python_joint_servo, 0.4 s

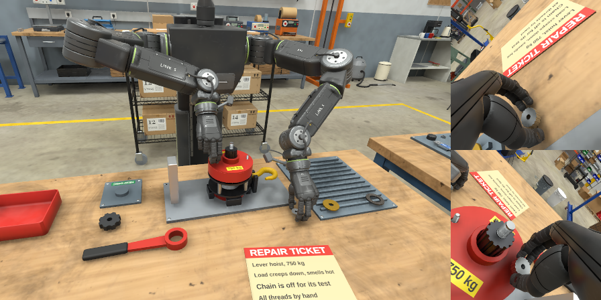R joints 103 29 -113 125 51 -77 105, 463 -51 139, 1 -1 -100, 100 0 1, 18, tips 13 23 104, 19 53 105, 5 53 105, -9 36 47, -18 35 42. L joints 90 35 -123 93 42 -46 89, 587 159 14, 0 0 -100, -100 0 0, 34, tips 13 -16 105, 20 -63 106, 5 -62 105, -8 -34 55, -18 -33 50. Torso joints 705. Base. Camera 1068 -187 508, -84 24 -49, 25 97 4
right.servo_j([1.797, 0.508, -1.976, 2.177, 0.888, -1.339, 1.825])
right.gripper.move(0.018)
right.move_thumb(0.013, 0.023, 0.104)
right.move_index(0.019, 0.053, 0.105)
right.move_middle(0.005, 0.053, 0.105)
right.move_ring(-0.009, 0.036, 0.047)
right.move_little(-0.018, 0.035, 0.042)
left.servo_j([1.579, 0.608, -2.151, 1.629, 0.737, -0.801, 1.546])
left.gripper.move(0.034)
left.move_thumb(0.013, -0.016, 0.105)
left.move_index(0.020, -0.063, 0.106)
left.move_middle(0.005, -0.062, 0.105)
left.move_ring(-0.008, -0.034, 0.055)
left.move_little(-0.018, -0.033, 0.050)
torso.move(0.705)
base.move(0.000, 0.000, 0.000)

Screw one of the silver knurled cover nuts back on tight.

right.servo_j([1.795, 0.507, -1.976, 2.176, 0.887, -1.340, 1.826])
right.gripper.move(0.025)
right.move_thumb(0.013, 0.020, 0.104)
right.move_index(0.019, 0.056, 0.105)
right.move_middle(0.005, 0.056, 0.106)
right.move_ring(-0.009, 0.036, 0.046)
right.move_little(-0.018, 0.035, 0.043)
left.move_index(0.019, -0.063, 0.106)
